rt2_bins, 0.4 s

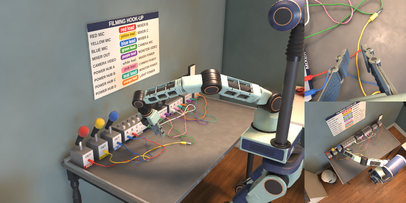R 515 268 96, -4 -50 -87, -100 8 0, 32. Base. Camera -370 1453 899, 57 -73 -39, -79 -61 -3

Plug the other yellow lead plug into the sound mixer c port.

0 97 89 126 128 128 24 196 128 128 128
